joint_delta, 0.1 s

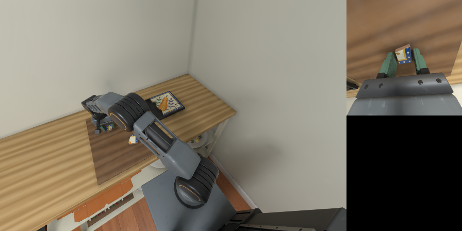R joints -26 51 69 0 60 34, 579 250 31, 0 0 -100, 15 99 0, 42. Torso joints 462. Base. Camera 6 127 646, 56 -33 -76, -51 -86 0

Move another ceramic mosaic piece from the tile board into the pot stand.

R500501501500498495496 B500500500
